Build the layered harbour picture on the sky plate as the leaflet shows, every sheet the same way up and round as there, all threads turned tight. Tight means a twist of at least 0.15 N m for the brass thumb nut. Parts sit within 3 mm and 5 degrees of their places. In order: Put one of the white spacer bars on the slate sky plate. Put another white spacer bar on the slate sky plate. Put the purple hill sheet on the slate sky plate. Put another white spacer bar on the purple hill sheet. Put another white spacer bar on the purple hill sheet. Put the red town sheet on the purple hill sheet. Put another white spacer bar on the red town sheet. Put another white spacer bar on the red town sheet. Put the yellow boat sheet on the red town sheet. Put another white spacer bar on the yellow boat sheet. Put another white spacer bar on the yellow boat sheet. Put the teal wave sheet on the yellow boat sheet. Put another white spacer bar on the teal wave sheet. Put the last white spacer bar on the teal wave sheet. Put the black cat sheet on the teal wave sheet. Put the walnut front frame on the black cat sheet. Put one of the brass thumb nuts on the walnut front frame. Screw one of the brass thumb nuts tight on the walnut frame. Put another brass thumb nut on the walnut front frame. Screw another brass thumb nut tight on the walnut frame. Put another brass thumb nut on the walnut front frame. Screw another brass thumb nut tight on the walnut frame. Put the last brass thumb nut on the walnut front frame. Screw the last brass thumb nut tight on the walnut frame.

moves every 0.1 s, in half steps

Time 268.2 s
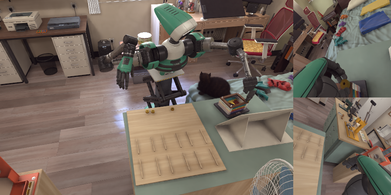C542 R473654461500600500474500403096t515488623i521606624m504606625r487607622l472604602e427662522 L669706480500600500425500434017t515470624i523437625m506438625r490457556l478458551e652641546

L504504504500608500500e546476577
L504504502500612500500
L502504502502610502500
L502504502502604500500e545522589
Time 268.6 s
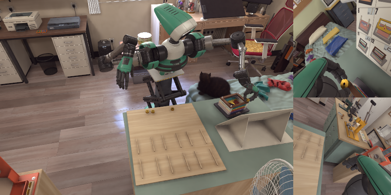C542 R473654461500600500474500403096t515488623i521606624m504606625r487607622l472604602e427662522 L669706481500600500400500507017t516470624i523438625m506439625r490457556l478458551e661638564

L502504500500600500500
L502504500500596500500t499487496i500505499
L502504500500590502500
L502504500498570502500
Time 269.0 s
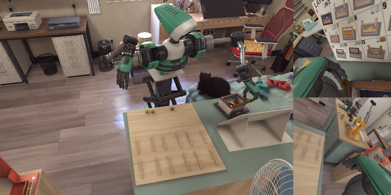C542 R473654461500600500474500403096t515488623i521606624m504606625r487607622l472604602e427662522 L669706480500600501427499569017t516470624i524437625m506439625r490457556l478458551e668643580

L502504500498546500500e506512532
L502504500500534500500
L502504500500530502500
L502504500500530502500
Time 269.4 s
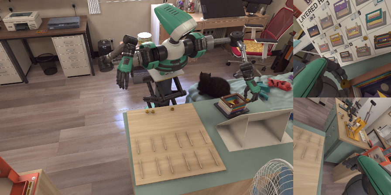C542 R473654461500600500474500403096t515488623i521606624m504606625r487607622l472604602e427662522 L669706480500600500451500587016t515470624i524438625m506438625r490457556l478458551e669646586

L502504500500534502500
L502504500502554502500
L502504498502574502500
L502504498500584502500
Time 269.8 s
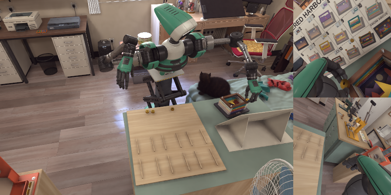C542 R473654461500600500474500403096t515488623i521606624m504606625r487607622l472604602e427662522 L669706480500600501486499599016t515469624i524438625m506438625r490457556l478458551e670648588

L500502498500584502500
L500502498500588502500e502538466
L500502498500598502500
L500502498500606502500
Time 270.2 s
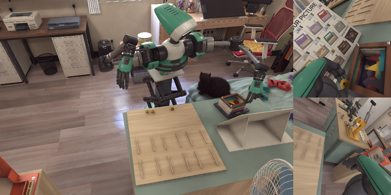C542 R473654461500600500474500403096t515488623i521606624m504606625r487607622l472604602e427662522 L670706480501600500548499588016t515469624i524438625m506438625r490457556l478458551e670654581

L498502498500612502500
L498502498500614502500
L498502498502612502500
L498500498502600500500t501488497
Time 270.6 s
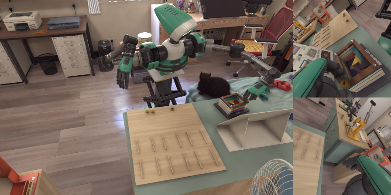C542 R473654461500600500474500403096t515488623i521606624m504606625r487607622l472604602e427662522 L670706480500600499596500527016t515469624i525437625m506438625r490457556l478458551e663658559

L496500500502562500500
L496500500502524500500
hold
hold
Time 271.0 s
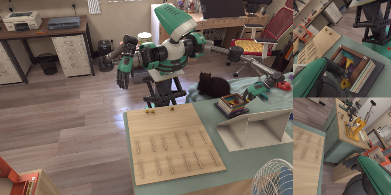C542 R474654461500600500474500403096t515488623i521606624m504606625r487607622l472604602e427662522 L669706480500600499600500499017t516470624i524438625m506439625r490457556l478458551e657658549

Lt500490497i499504499m500504499
L500500502502494500500t500497500i500501500m500501500
L500500504500466500500t500501500i500499500m500499500e529494546
L502500504500432500500t500501500i500498500m500499500
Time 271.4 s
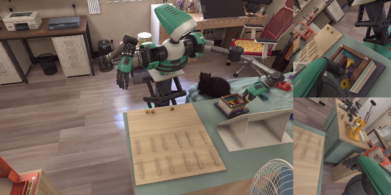C542 R473654461500600500474500403096t515488623i521606624m504606625r487607622l472604602e427662522 L669706480500600500600500503018t515471625i525437625m507439626r490457556l478458551e660658552

L502498506500402500500t501501500i500498500m500498500
L502498504500388500500t501502500i500497500m500498500e547494627
L500498502498384502500t501504500i500496500m500494499r500501501l500501501
L498500502496388502500t500503500m500494499r500501502
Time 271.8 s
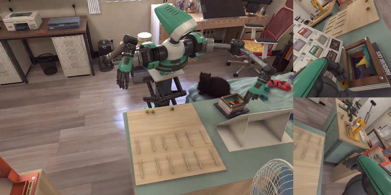C542 R473654461500600500474500403096t515488623i521606624m504606625r487607622l472604602e427662522 L670706481501600502568498573025t516474624i525434625m507434626r490457556l478459551e669656576

L498498500496396500500t499502500i499498500r500500505l500501504
L498496500498402500500i499499500m500499500r500501504e504482556
L500498500498406500500r500501507l501501506
L500498500498408500500l501500503
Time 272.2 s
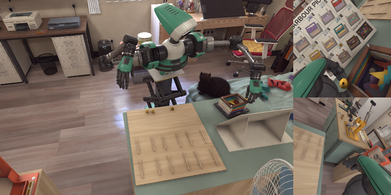C542 R473654461500600500474500403096t515488623i521606624m504606625r487607622l472604602e427662522 L669706481500600501503499600030t515476624i524432625m507430625r490459561l478460555e670654588

L500500498500408498500r500501504l500500503
L500498498500402498500r500500502l500500502
L500500498500394498500e492476448
Re502502498 L500498498500386498500r500500501
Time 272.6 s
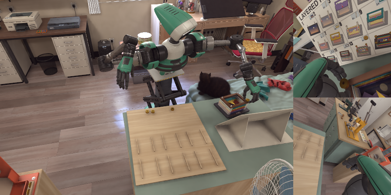C542 R474654461500600500474500403096t515488623i521606624m504606625r487607622l472604602e427661522 L669707481499600501438499578029t515476624i524431625m507431625r490459566l478460559e670651584

L500496498500382498500e479474407
L500500500502380498500l501501501
L502494496502380498500
L500500498502380498500e454498393
